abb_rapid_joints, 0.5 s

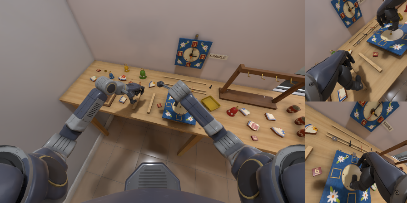R joints 30 36 -66 102 -1 -104 68, 493 -155 938, -2 -1 -100, 84 -55 -1, 18, tips 17 23 106, 17 69 107, 6 43 74, -10 40 66, -21 39 59. L joints 45 42 -70 96 50 -67 2, 509 82 944, -4 -18 -98, -82 56 -7, 28, tips 16 -17 106, 16 -76 107, 6 -43 74, -10 -40 66, -22 -40 59. Torso joints 638. Base. Head 0 55. Camera 106 1 1488, 57 0 -82, 0 -100 0
T_ROB_R: MoveAbsJ [29.9,36.1,-65.8,102.2,-1.4,-104.4,67.7], vmax, fine, tool0;
T_ROB_R: g_MoveTo 18.3;
T_ROB_R: Set_thumb [16.7,22.8,106.0];
T_ROB_R: Set_index [17.2,69.1,107.2];
T_ROB_R: Set_middle [5.8,43.2,74.1];
T_ROB_R: Set_ring [-10.0,40.1,65.8];
T_ROB_R: Set_little [-21.0,38.9,59.4];
T_ROB_L: MoveAbsJ [44.9,41.8,-69.6,96.5,49.8,-67.3,2.1], vmax, fine, tool0;
T_ROB_L: g_MoveTo 27.7;
T_ROB_L: Set_thumb [16.1,-17.1,106.5];
T_ROB_L: Set_index [16.1,-76.4,107.4];
T_ROB_L: Set_middle [6.1,-43.2,74.3];
T_ROB_L: Set_ring [-9.8,-40.2,66.0];
T_ROB_L: Set_little [-21.7,-39.6,59.3];
Set_torso [637.7];
Set_base [0.0,0.0,0.0];
Set_head [-0.1,54.9];

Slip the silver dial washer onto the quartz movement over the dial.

T_ROB_R: MoveAbsJ [19.3,50.0,-58.7,86.0,13.5,-89.6,53.0], vmax, fine, tool0;
T_ROB_R: g_MoveTo 18.8;
T_ROB_R: Set_thumb [16.4,23.5,106.2];
T_ROB_R: Set_index [17.0,71.0,107.4];
T_ROB_R: Set_middle [5.6,43.3,74.1];
T_ROB_R: Set_ring [-10.0,40.1,66.6];
T_ROB_R: Set_little [-21.4,38.9,60.0];
T_ROB_L: MoveAbsJ [71.0,34.1,-68.3,109.8,53.7,-78.1,0.3], vmax, fine, tool0;
T_ROB_L: g_MoveTo 27.9;
T_ROB_L: Set_thumb [15.8,-16.5,106.3];
T_ROB_L: Set_index [15.9,-76.2,107.1];
T_ROB_L: Set_middle [6.1,-43.2,74.4];
T_ROB_L: Set_ring [-9.8,-40.1,65.3];
T_ROB_L: Set_little [-21.5,-39.6,59.4];
Set_torso [636.8];
Set_base [0.0,-0.1,0.0];
